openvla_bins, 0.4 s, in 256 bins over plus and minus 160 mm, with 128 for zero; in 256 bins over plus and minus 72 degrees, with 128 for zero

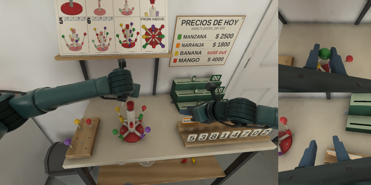R 208 79 515, -35 13 93, 89 -26 37, 37. L -62 -1 508, -7 11 99, 98 17 5, 24. Base. Head -5 35. Camera 498, 0 -82 -58

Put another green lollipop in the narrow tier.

128 128 128 128 128 128 85 189 144 108 127 125 138 45 128 128 128 128 128
